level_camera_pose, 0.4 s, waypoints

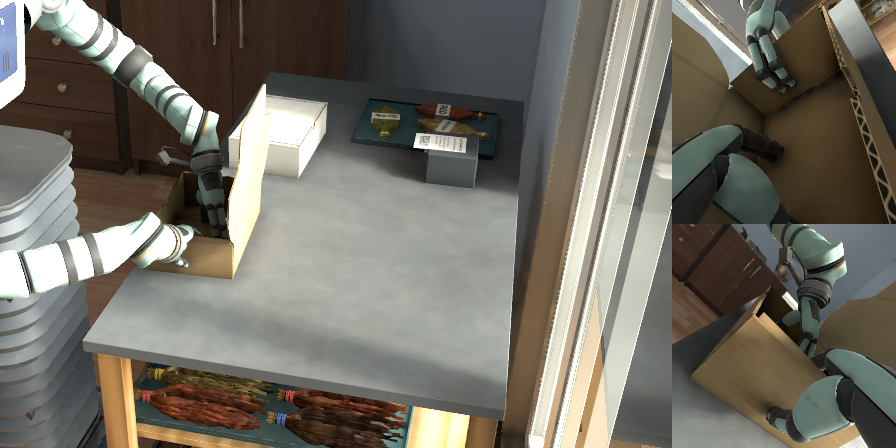R -233 952 1430, 12 95 30, 33 -32 89, 13, tips 13 36 102, 18 60 105, 4 64 105. L -202 968 1572, 1 100 -2, -42 2 91, 81, tips 13 6 103, 18 -89 104, 3 -89 105. Base. Camera 982, 2 51 86, 100 -4 0
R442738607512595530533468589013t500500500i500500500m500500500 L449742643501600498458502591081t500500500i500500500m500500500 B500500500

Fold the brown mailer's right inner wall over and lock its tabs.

R442738609504599511531489594002t505505498i499500500m500503500 L450744643500600500457500590081t501500500m497499501
